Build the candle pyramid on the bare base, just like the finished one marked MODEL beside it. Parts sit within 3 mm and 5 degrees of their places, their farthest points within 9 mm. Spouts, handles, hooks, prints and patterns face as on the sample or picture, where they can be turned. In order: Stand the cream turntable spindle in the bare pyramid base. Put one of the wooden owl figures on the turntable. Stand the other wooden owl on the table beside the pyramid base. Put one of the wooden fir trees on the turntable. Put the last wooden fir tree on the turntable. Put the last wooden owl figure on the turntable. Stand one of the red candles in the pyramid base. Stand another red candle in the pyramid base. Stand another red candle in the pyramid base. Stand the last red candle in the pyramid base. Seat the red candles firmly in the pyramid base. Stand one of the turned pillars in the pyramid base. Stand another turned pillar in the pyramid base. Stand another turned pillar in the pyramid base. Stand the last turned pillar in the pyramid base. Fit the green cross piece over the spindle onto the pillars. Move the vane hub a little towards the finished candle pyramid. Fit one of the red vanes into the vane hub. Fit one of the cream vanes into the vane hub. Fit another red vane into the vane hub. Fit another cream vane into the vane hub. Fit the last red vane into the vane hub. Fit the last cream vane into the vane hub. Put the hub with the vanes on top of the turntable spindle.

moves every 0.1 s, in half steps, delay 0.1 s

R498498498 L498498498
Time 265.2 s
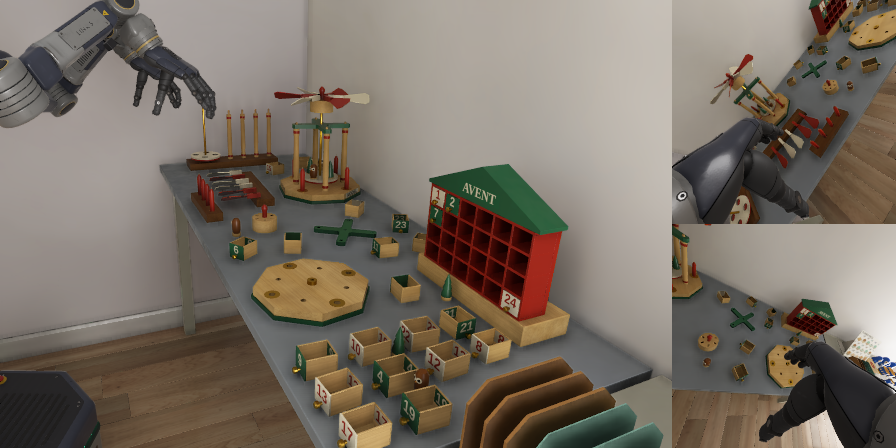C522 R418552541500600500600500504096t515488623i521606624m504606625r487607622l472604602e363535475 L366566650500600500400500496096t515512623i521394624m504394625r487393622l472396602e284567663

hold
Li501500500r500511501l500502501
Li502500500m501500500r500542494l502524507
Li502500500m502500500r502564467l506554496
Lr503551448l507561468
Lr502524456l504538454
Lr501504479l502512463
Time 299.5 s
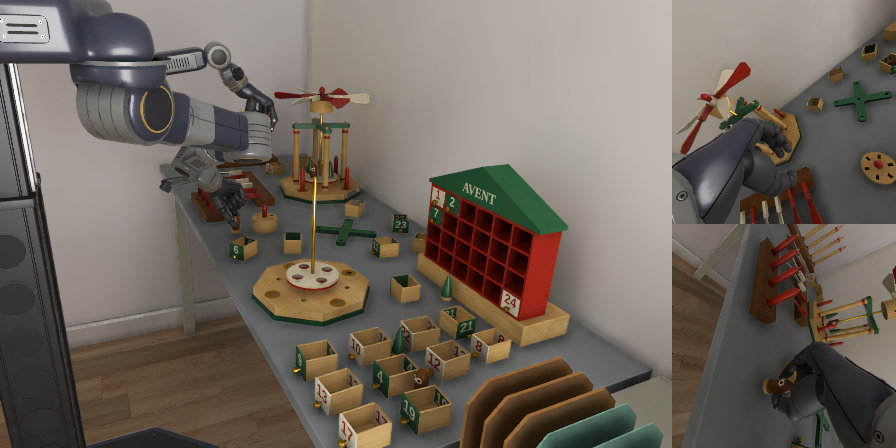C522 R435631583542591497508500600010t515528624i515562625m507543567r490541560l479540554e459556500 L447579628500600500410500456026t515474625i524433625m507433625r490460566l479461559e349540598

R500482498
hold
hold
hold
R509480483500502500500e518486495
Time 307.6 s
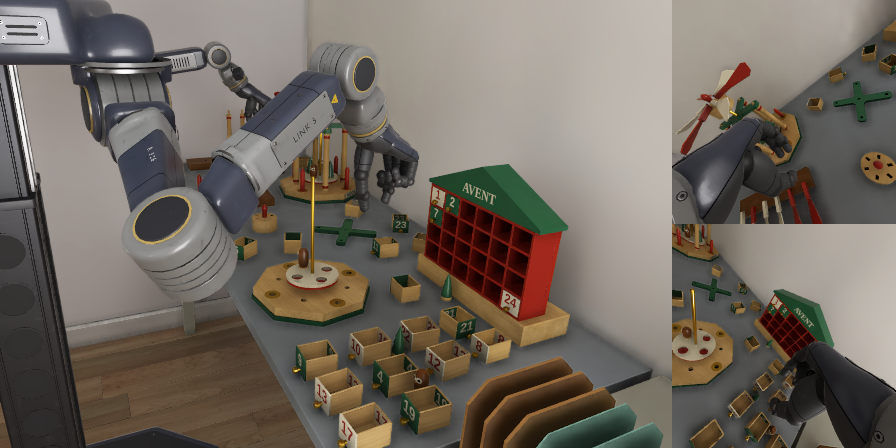C522 R519568446496600506569499573022t515521624i515573625m506543574r490540566l479539560e461557373 L447579628500600500410500456026t515474625i524433625m507433625r490460566l479461559e349540598

R545520405508502505500
R545534413506506504500
R539560433504508504500e486524505
R534582454502510502500e485530509
R526596478500514502500e483540515
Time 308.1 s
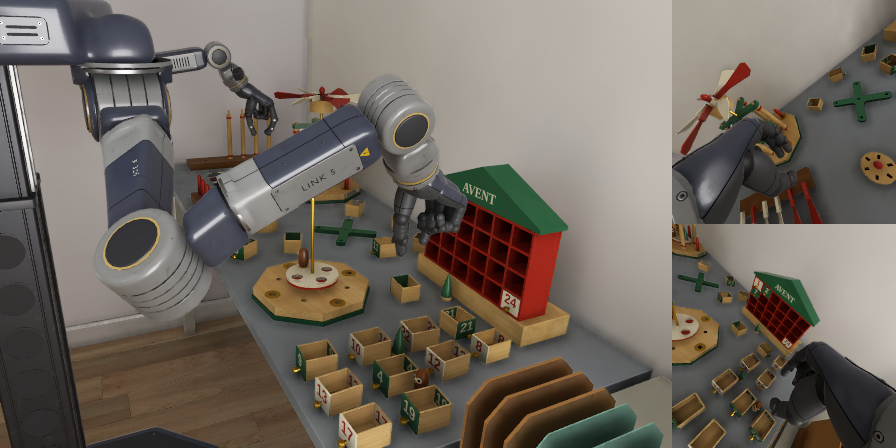C522 R532577422492599513571497570022t515521624i515573625m506543574r490540566l479539560e455563373 L447579628500600500410500456026t515474625i524433625m507433625r490460566l479461559e349540598

R518600495498516502500e482548521
R516602505496514500500e484550523
R515604507496514500500e484546525
R513602507498514500500e486542527 L498498500
R514594505498514500500e488538527
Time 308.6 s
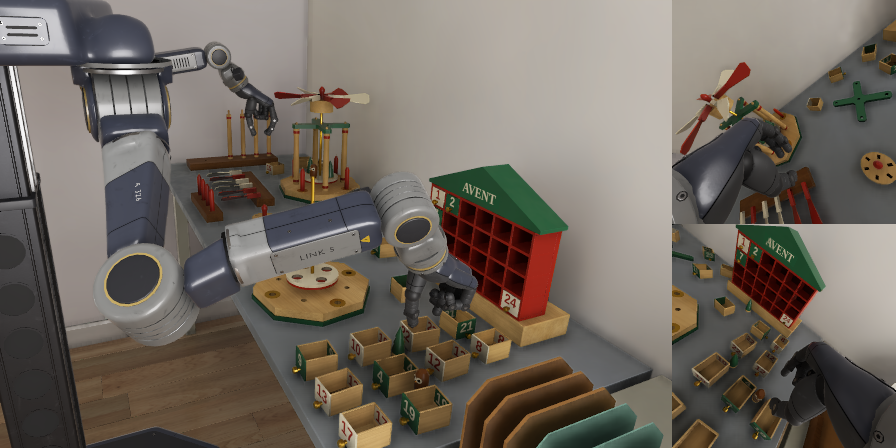C522 R538605420491599513580499560022t515521624i515573625m506543574r490540566l479539560e451575378 L447579628500600500410500456026t515474625i524433625m507433625r490460566l479461559e349540598

R510574505498510500500e492530521
R506550504498508498500e495520516
R502524500
R500506498
hold
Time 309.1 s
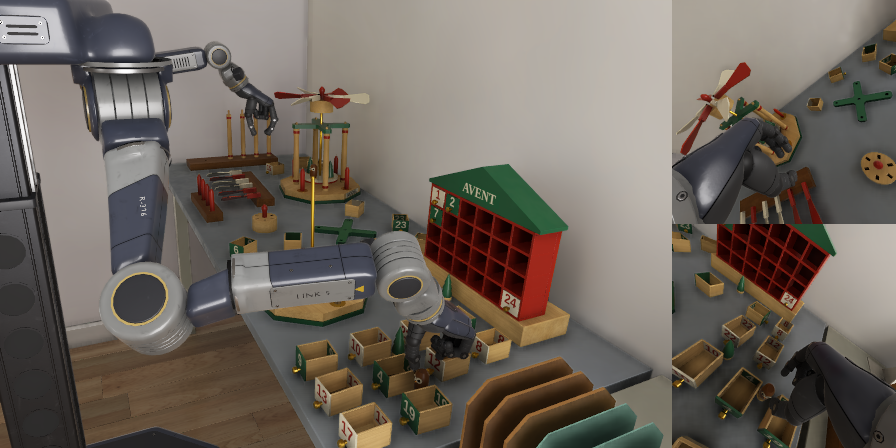C522 R540623422493599512585500553022t515521624i515573625m506543574r490540566l479539560e448582383 L447579628500600500410500456026t515474625i524433625m507433625r490460566l479461559e349540598

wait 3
R498498500
hold
R498498500
hold
hold
R498498500
R496496498
hold
hold
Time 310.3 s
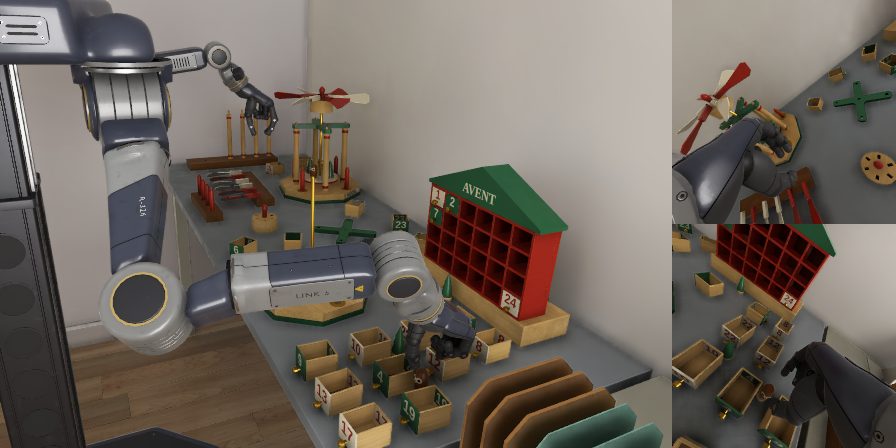C522 R540622422493599512585500553022t515521624i515573625m506543574r490540566l479539560e448582383 L447579628500600500410500456026t515474625i524433625m507433625r490460566l479461559e349540598

hold
R498516502500500502500t500502500i500497500l500500499
R496532504t500505500i500494499m500500498r500500497l500500498
R496538506t501501500i500498500m500501500r500500499l501500500
R496536504t500505499i500495499m500500498r500500498l501500499
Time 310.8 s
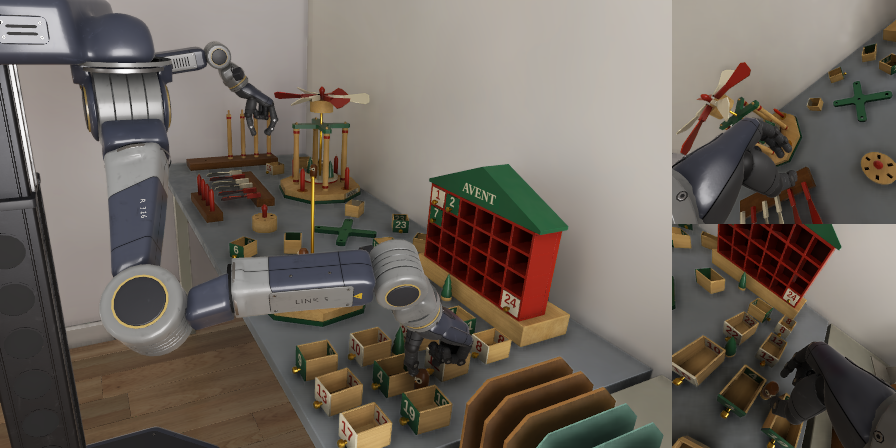C522 R540627422492599512585501553017t515524624i516569625m506543573r490540565l478539559e448583384 L447579628500600500410500456026t515474625i524433625m507433625r490460566l479461559e349540598

R496532504t500498500i499502500m500500501r500500502l500500501
R496526504t500502500i500497500m500500501
R498516502t500502501i500497501
R498506500
Rt500503500i500495500
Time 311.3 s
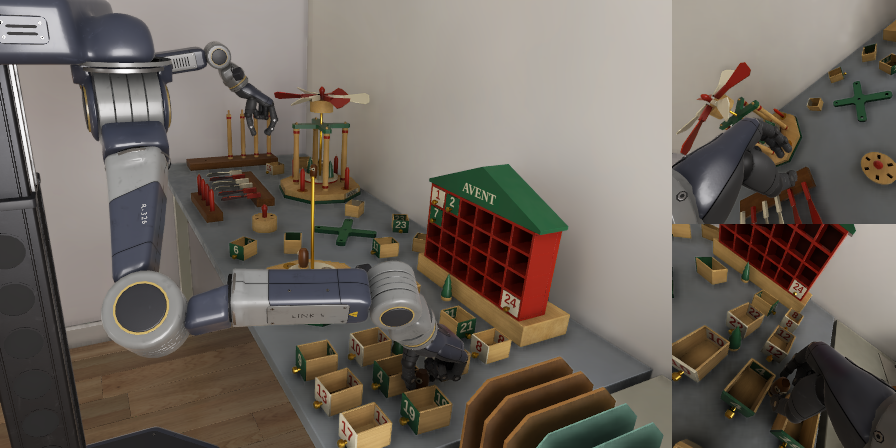C522 R539634423492599512585501553014t515526624i516567626m506543574r490540566l478539560e447586387 L447579628500600500410500456026t515474625i524433625m507433625r490460566l479461559e349540598

Rt500505500i500494500
Ri500494500
Rt500502500i500497499
Rt500505498i501494497m500500498r500500498l501500498
Rm500500497r500500497
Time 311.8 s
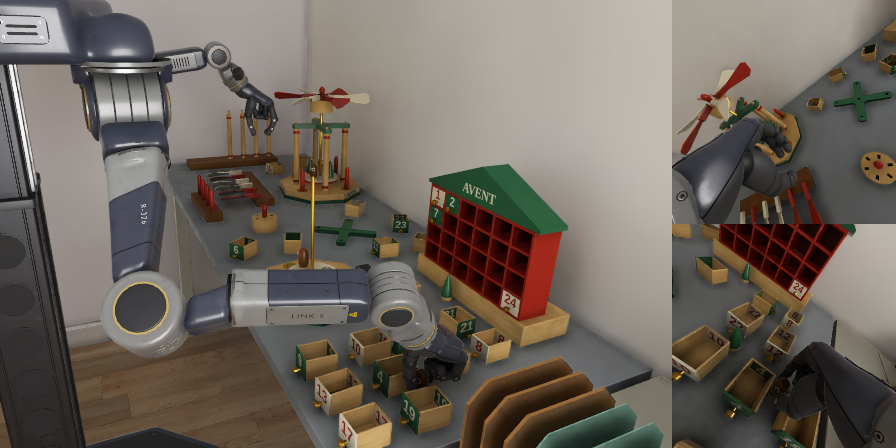C522 R539634423492599512585501553010t515528625i515563626m506543574r490540566l478539560e447586387 L447579628500600500410500456026t515474625i524433625m507433625r490460566l479461559e349540598

Rt500508498i501493498l501500497
Rm500500497r500500497
Rm500500497r500500497l500500498
hold
Rt501507499m500500497r500501497l500501498
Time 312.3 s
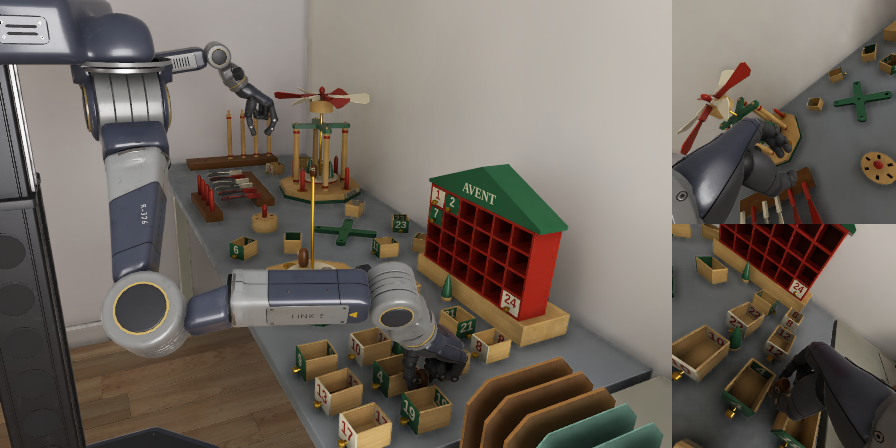C522 R539634423492599512585501553010t515529624i516562625m506544569r490540562l479539556e447586387 L447579628500600500410500456026t515474625i524433625m507433625r490460566l479461559e349540598

hold
hold
R498484498
R498472498
R500468498e505488486
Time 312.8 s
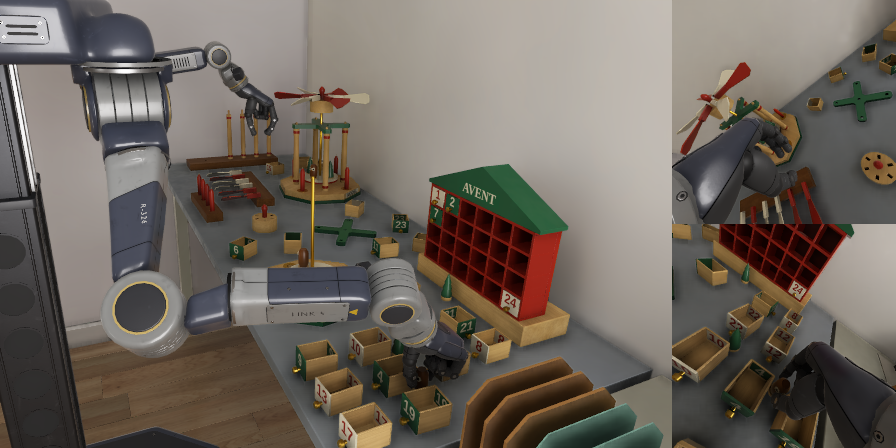C522 R539632423492599512585501553010t515529625i516562625m506544567r490541560l479540554e447586387 L447579628500600500410500456026t515474625i524433625m507433625r490460566l479461559e349540598

R500474498e505488488
R498484500e502494494
Re500498498
hold
hold
R500474494502502500500
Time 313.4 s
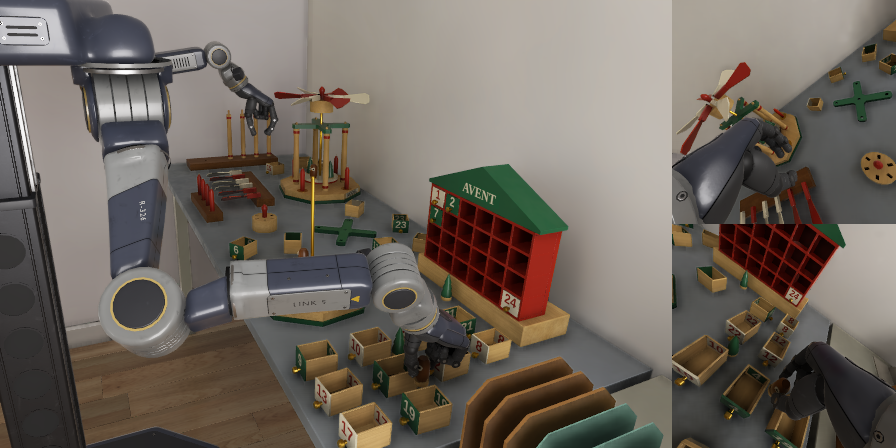C522 R539628423492599512585501553010t515529625i516562625m506544567r490541560l479540554e447584385 L447579628500600500410500456026t515474625i524433625m507433625r490460566l479461559e349540598

R503446490
R503424490500502500500
R504412496e522460476
R503410518498496500500e532454476
R501418544496488500500
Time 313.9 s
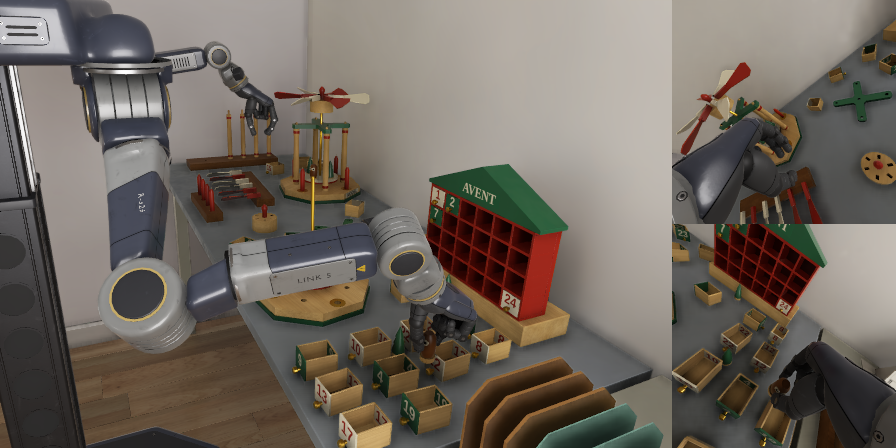C522 R540612422492599512586500551010t515529625i516562625m506544567r490541560l479540554e450578381 L447579628500600500410500456026t515474625i524433625m507433625r490460566l479461559e349540598

R496442572496480502500
R493468590496476502500
R492482600496474500500
R492488600494472498500e556482524
R492490600494472498500e558478529
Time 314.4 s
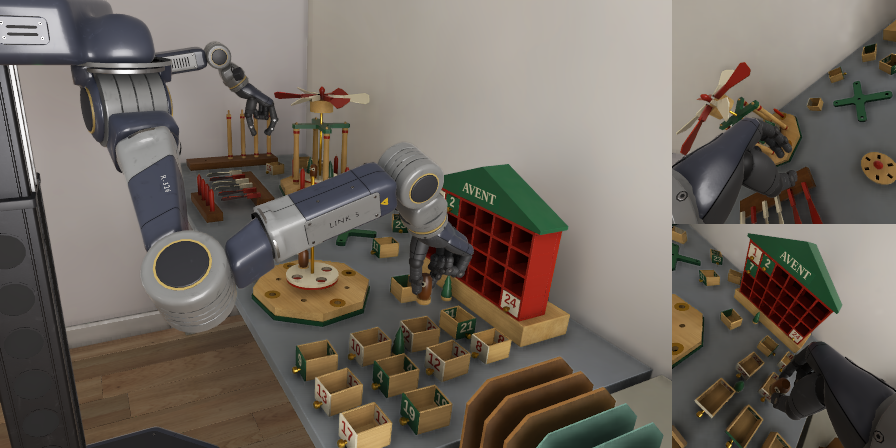C522 R540599442490599507575503566010t515529625i516562625m506544567r490541560l479540554e463571382 L447579628500600500410500456026t515474625i524433625m507433625r490460566l479461559e349540598

R492492600496472498500e559480537
R490492600496474498500e559482543
R490492600496474498500e558482549
R492490600496472498500e558482557
R490492598496472498500e555480562
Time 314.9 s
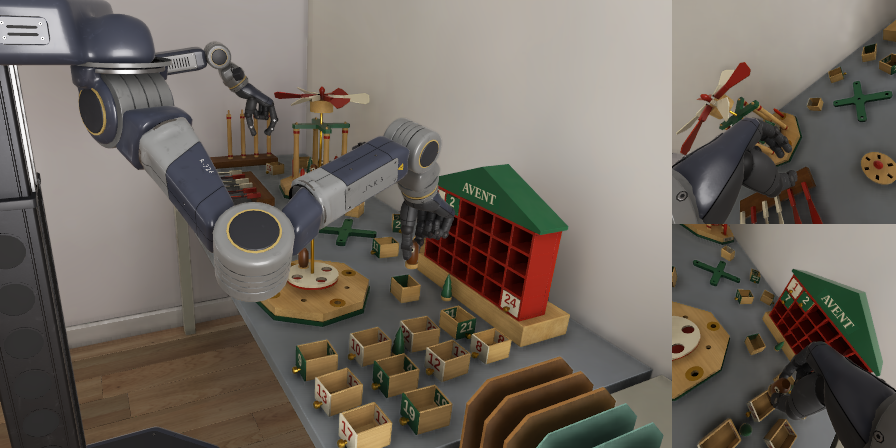C522 R538596469491600499555506583010t515529625i516562625m506544567r490541560l479540554e479565392 L447579628500600500410500456026t515474625i524433625m507433625r490460566l479461559e349540598

R491502596496472498500e549482564
R489518585498470498500
R488548551502470500500
R489576511506474502500
R492588477508482505500
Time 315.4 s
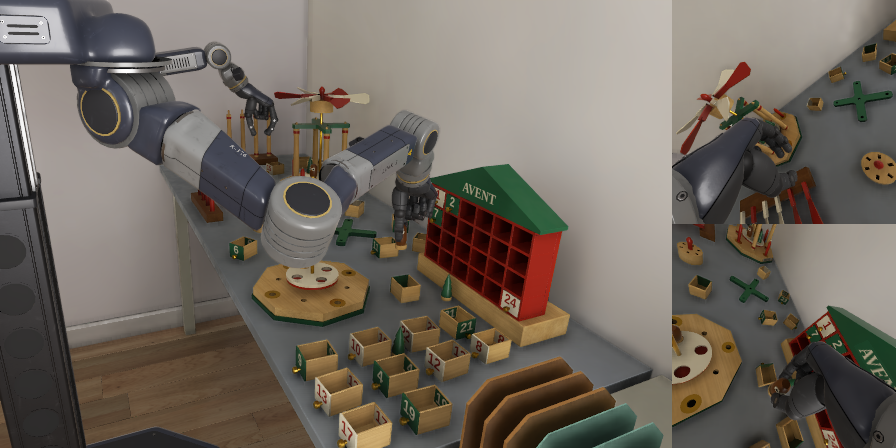C522 R535601493493600493530508595010t515529625i516562625m506544567r490541560l479540554e490564408 L447579629500600500410500456026t515474625i524433625m507433625r490460566l479461559e349540598

R493590459508488507500e467544487
R494586453508490507500e469538488
R493578455506490506500e471534492
R495562465506492504500e480526498
R496542476504496504500
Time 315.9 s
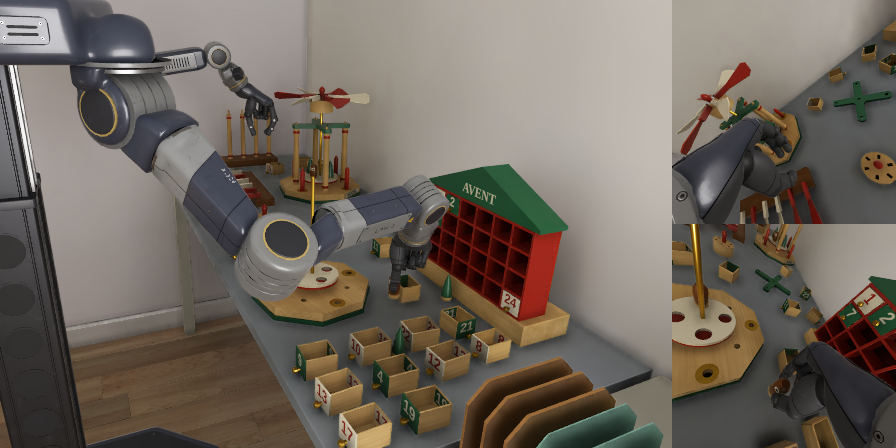C522 R533625484488599499516503599010t515529625i516562625m506544567r490541560l479540554e482575406 L447579628500600500410500456026t515474625i524433625m507433625r490460566l479461559e349540597

R497520488
R498504496
hold
hold
R498512498498498498500
R498522498
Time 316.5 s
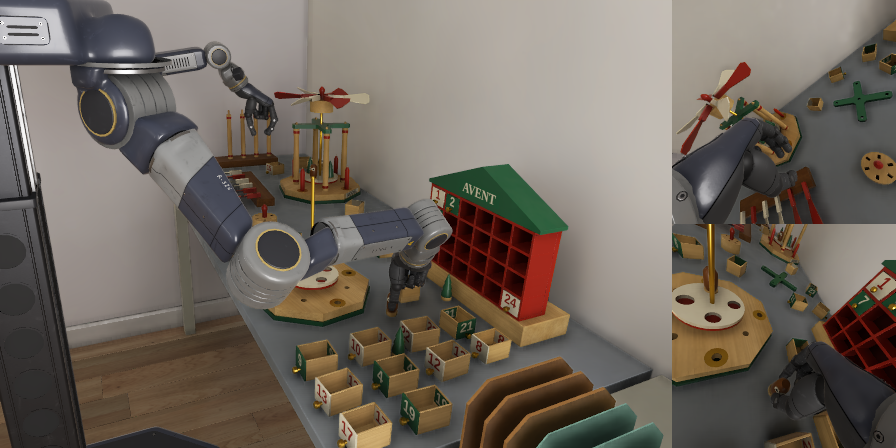C522 R533631481486599500514502599010t515529625i516562625m506544567r490541560l479540554e480578406 L447579628500600500410500456026t515474625i524433625m507433625r490460566l479461559e349540598

R496516498
R498504498t500506498i500495499l500500499
Rt500502500i500498500l500500499
Rt500499500i500501500l500500501
Rt500497500i500502499l500500501
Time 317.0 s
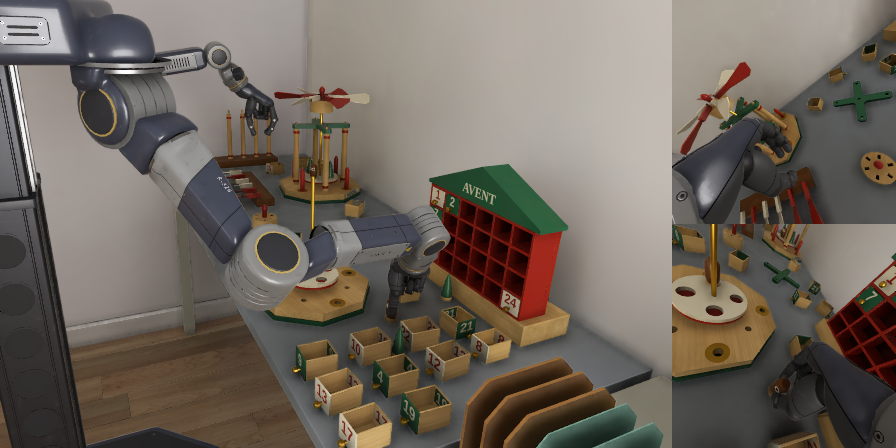C522 R533634481487599499514503599010t515529624i515563626m506544567r490541559l478540554e479579407 L447579628500600500410500456026t515474625i524433625m507433625r490460566l479461559e349540598

Rt500497500i500503500
Rt500497500i500503500
Ri500503500m500500502r500500502l500500501
Rt500499500m500500505r500500503l500500502
R498494498t500498500i500504500m500500505r500500504l500500502
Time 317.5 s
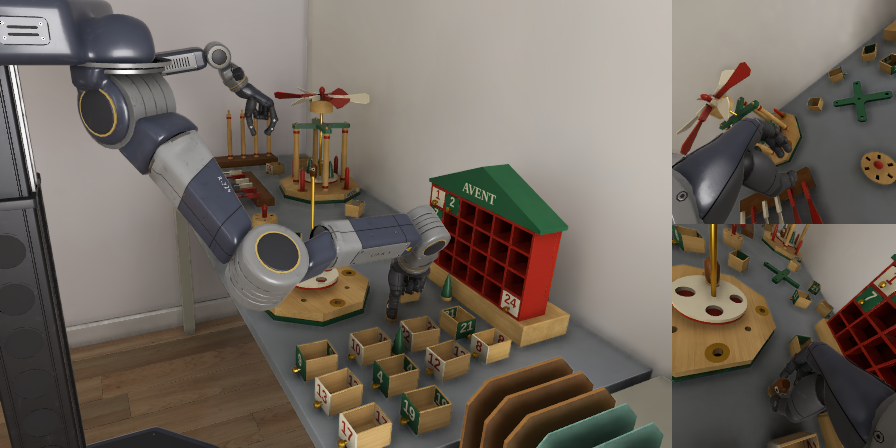C522 R533634481487599499514503599016t515525625i515567625m506544568r490541560l478540555e479579407 L447579628500600500410500456026t515474625i524433625m507433625r490460566l479461559e349540598

R502474500t500496500i500505500m500500504
R506450500r500500502l500500502
R506444500m500500502r500500502
R504454498
R502472498
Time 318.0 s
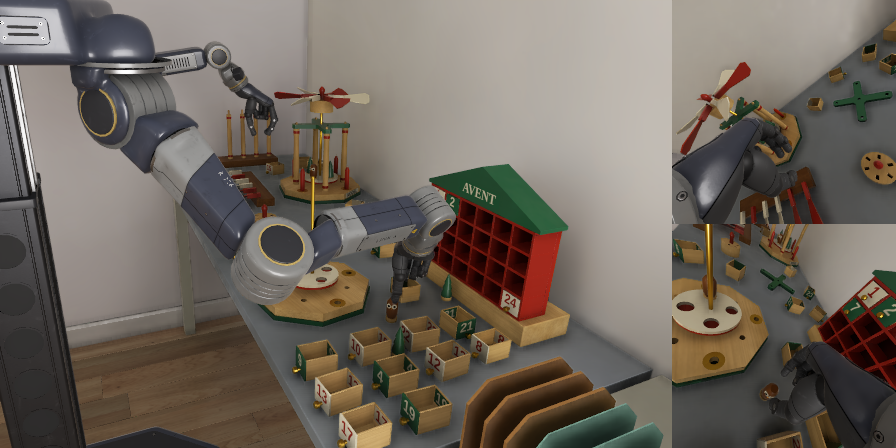C522 R534624481487599499514503599022t515521625i515572625m506543573r490541565l478540558e481576406 L447579628500600500410500456026t515474625i524433625m507433625r490460566l479461559e349540598

Rr500499501l501499502e506490498
hold
Rl501499501
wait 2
R498500498
hold
R498500498
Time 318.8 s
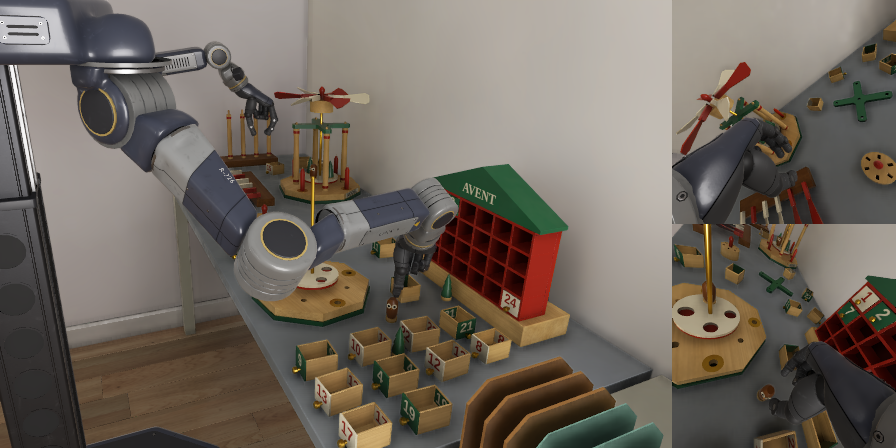C522 R535622481487599499514503599023t515521625i515573625m506543574r490540566l479539559e482574405 L447579628500600500410500456026t515474625i524433625m507433625r490460566l479461559e349540598

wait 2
R500500496502510504500t500499500i499501500
R502500494503520508500
R503498490503526510500i500501500
R505498488505532512500
R505500488507534515500
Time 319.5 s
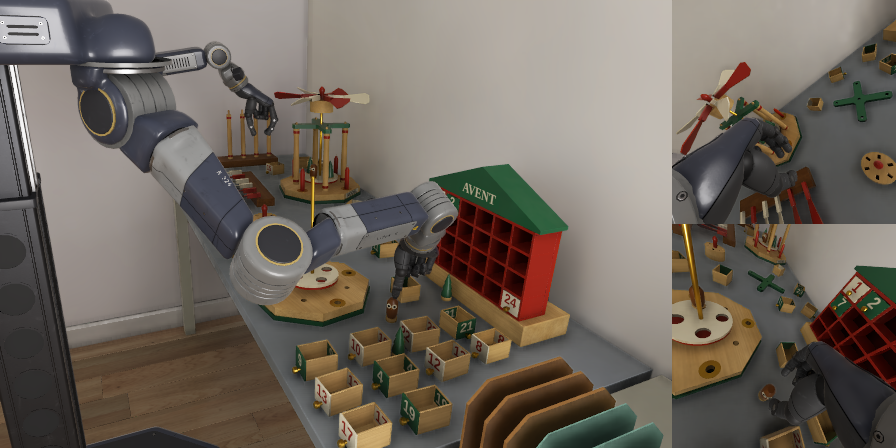C522 R535622480482598503526502597024t515520625i515573625m506543574r490540566l479539559e481575404 L447579628500600500410500456026t515474625i524433625m507433625r490460566l479461559e349540598

R503500488507534515500
R505500488509534513500e481510486
R505500488509534513500
R503502488511534513500
R503504488511532511500
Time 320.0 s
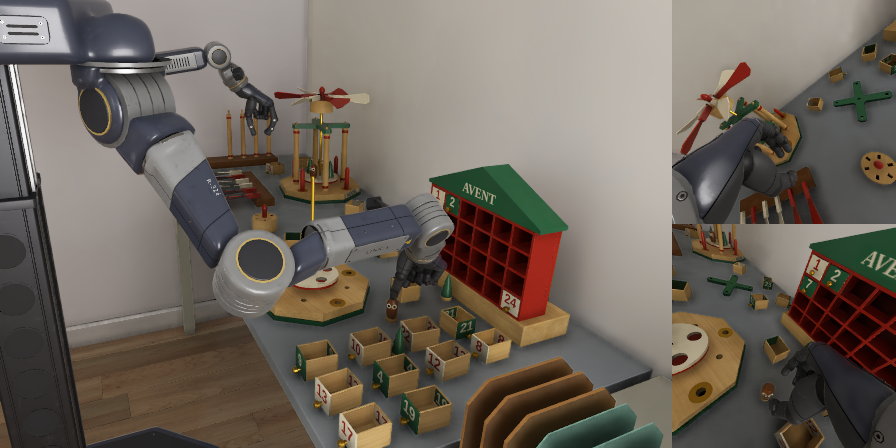C522 R536622478472594518556501583024t515520625i515574625m506544574r490540566l479539559e475579401 L447579628500600500410500456026t515474625i524433625m507433625r490460566l479461559e349540598

R503506490508526507500
R500506494506518504500
hold
R498500498
R498498498500500500500
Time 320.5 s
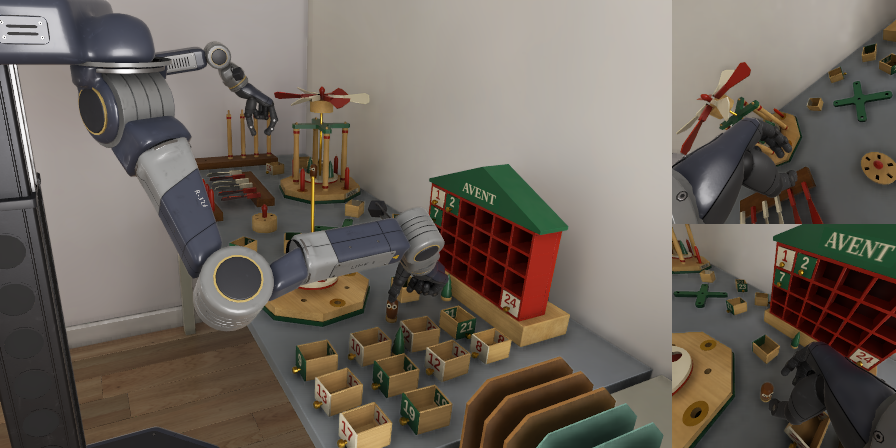C522 R537624476471591530572500570024t515520625i515574625m506544574r490540566l479539559e469583400 L447579628500600500410500456026t515474625i524433625m507433625r490460566l479461559e349540598

hold
R498502500t500503500i500497500
R494516504t500505499
R489528509t500503500
R487534511t500505499i500497499
R487534511500502500500t500499500i499500500e494510506
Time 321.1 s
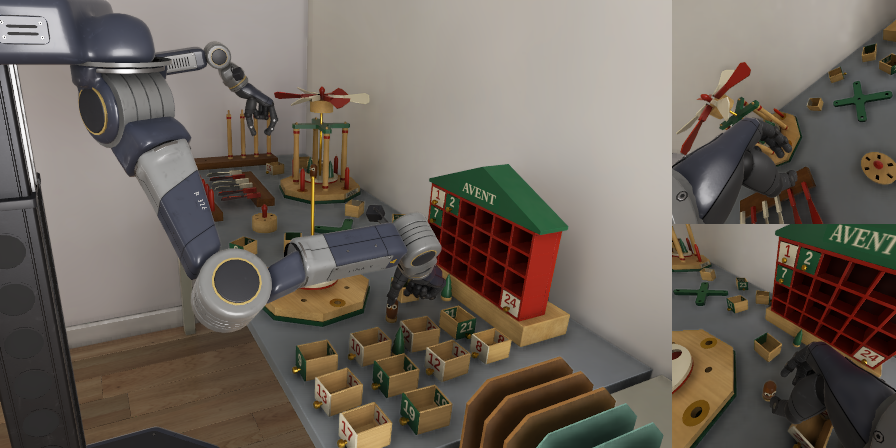C522 R536627477471591530572500570019t515523624i515571625m506543574r490540566l479539559e468585401 L447579628500600500410500456026t515474625i524433625m507433625r490460566l479461559e349540598

R489528509t500499500
R492522505t500502500i500498500
R494514504t500504500i500496500
R496506502i500496500
Rt500504500i500496500
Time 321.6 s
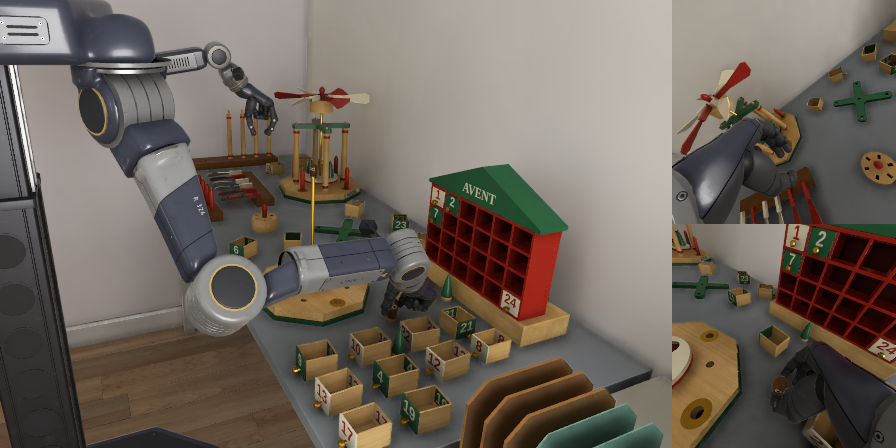C522 R533634480471591530572500569016t515526624i515569625m506543574r490540566l479539559e466588402 L447579628500600500410500456026t515474625i524433625m507433625r490460566l479461559e349540598

Rt500503500i500496500
Rt500503500i500496500
Rt500503500i500498500
Ri500497499
Rt501505499i501495499m500500497r500500497l500500498
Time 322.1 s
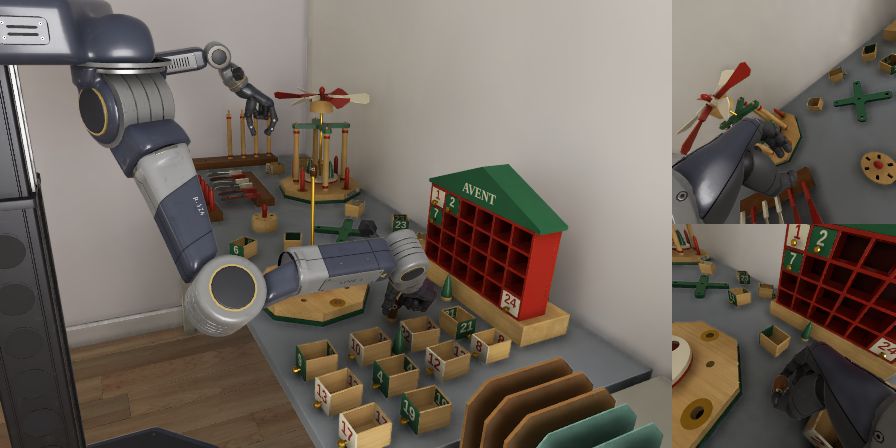C522 R533634480471591530572500569010t515529624i515565626m506543574r490540566l479539559e466588402 L447579628500600500410500456026t515474625i524433625m507433625r490460566l479461559e349540598

Rt500504499
Rt500506499i501494499m500500497r500500497l501500497
Rm500500497r500500497
Rm500500497l501500498
Rt500506498m500500497r500501498l500500498
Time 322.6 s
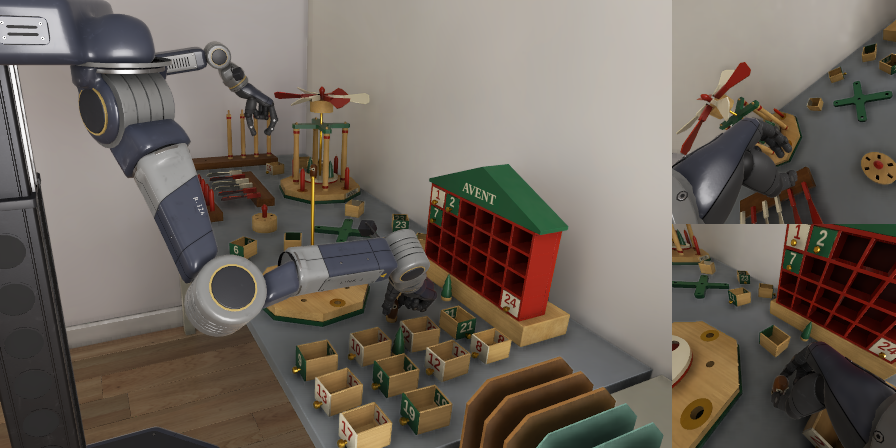C522 R533634480471591530572500569009t515530625i516564626m506544570r490540562l479539556e466588402 L447579628500600500410500456026t515474625i524433625m507433625r490460566l479461559e349540598

hold
hold
R498486498m500500499r499501498l500501499
R498472498
R498468498
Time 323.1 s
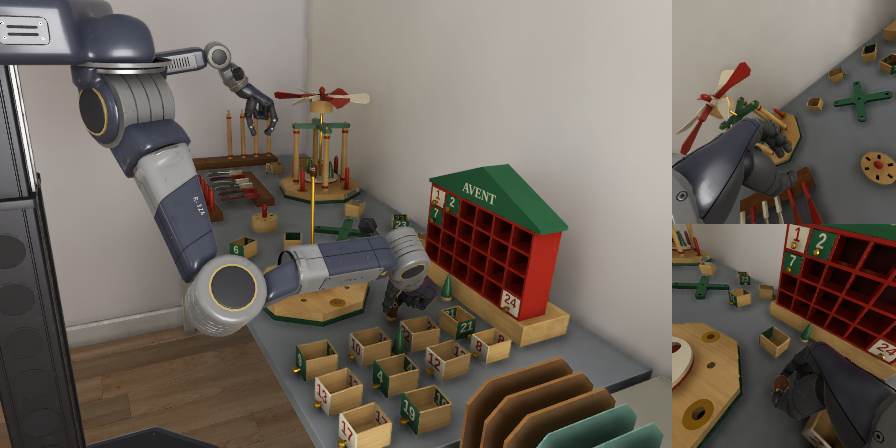C522 R533632480471591530572500569009t515530624i516565626m507544567r490541560l479540554e466587402 L447579628500600500410500456026t515474625i524433625m507433625r490460566l479461559e349540598

R498474498
R498484498
hold
hold
hold
R490472505500492500500
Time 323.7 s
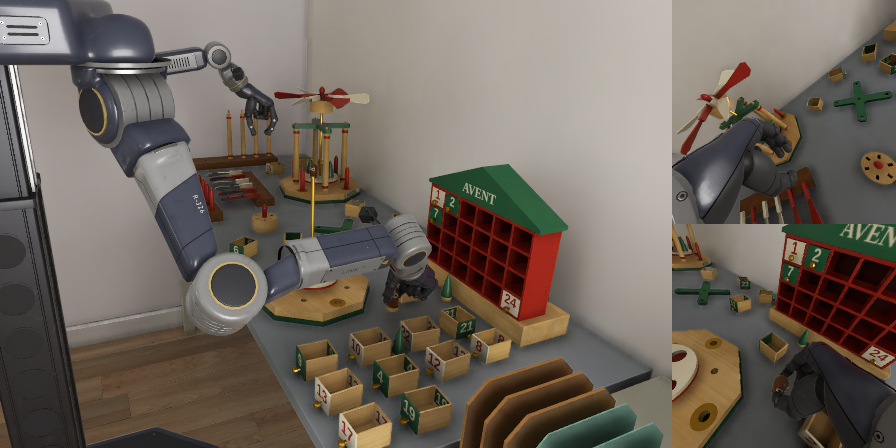C522 R533628480471591530572500569009t515530624i516565626m507544567r490541559l478540554e467586401 L447579628500600500410500456026t515474625i524433625m507433625r490460566l479461559e349540598

R479446510502484500500
R465434517502476500500t501505499e521476490
R450434522502468500500e523474492
R444452526502462500500e520482502
R444474526504460500500e517490509
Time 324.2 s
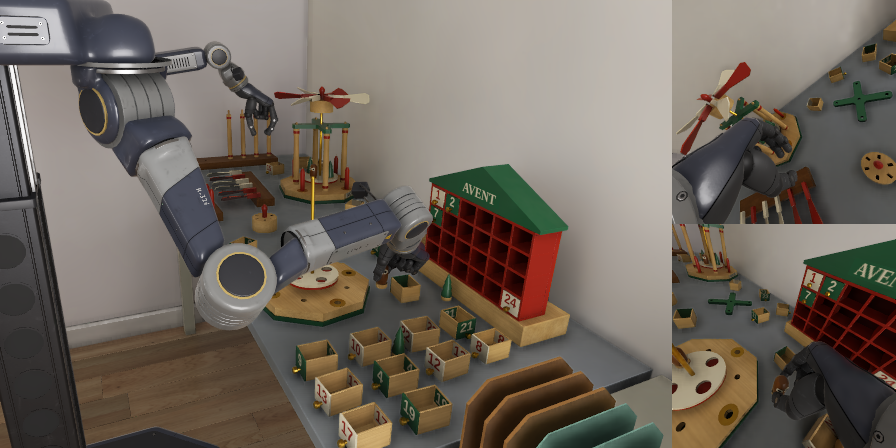C522 R526615483466591525559499581009t515530624i516565626m507544567r490541559l478540554e471582399 L447579628500600500410500456026t515474625i524433625m507433625r490460566l479461559e349540598

R444490526504462500500e515496513
R444496526504462500500e515498515
R444500528504462500500
R444504526504462500500
R444516526504462500500
